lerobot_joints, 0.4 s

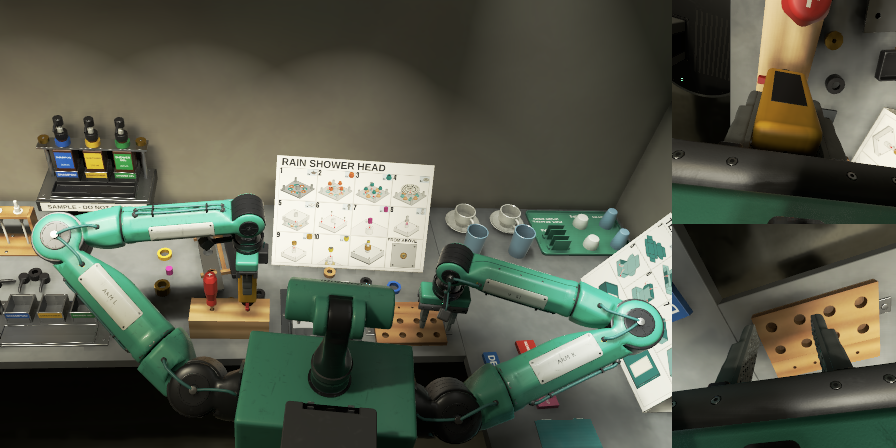R joints 137 63 -112 140 -62 88 -108, 342 -251 115, 1 0 -100, 0 100 0, 50. L joints 129 53 -96 131 124 -94 -5, 365 197 172, -1 0 -100, 99 11 -1, 42. Torso joints 476. Base. Camera -611 53 1306, 73 -3 -69, 5 -99 9
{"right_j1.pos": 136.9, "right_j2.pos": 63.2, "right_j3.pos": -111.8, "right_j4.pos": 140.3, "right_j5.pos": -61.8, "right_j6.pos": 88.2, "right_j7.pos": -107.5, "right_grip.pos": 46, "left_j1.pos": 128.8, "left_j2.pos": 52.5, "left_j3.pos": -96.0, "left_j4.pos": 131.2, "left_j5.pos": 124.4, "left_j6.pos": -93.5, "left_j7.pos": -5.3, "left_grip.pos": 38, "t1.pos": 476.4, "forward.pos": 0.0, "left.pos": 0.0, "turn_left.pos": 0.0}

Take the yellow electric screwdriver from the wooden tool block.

{"right_j1.pos": 137.0, "right_j2.pos": 63.3, "right_j3.pos": -111.8, "right_j4.pos": 140.3, "right_j5.pos": -61.8, "right_j6.pos": 88.2, "right_j7.pos": -107.5, "right_grip.pos": 46, "left_j1.pos": 130.7, "left_j2.pos": 51.8, "left_j3.pos": -93.9, "left_j4.pos": 128.5, "left_j5.pos": 127.5, "left_j6.pos": -96.3, "left_j7.pos": -5.8, "left_grip.pos": 29, "t1.pos": 476.6, "forward.pos": 0.0, "left.pos": 0.0, "turn_left.pos": 0.0}
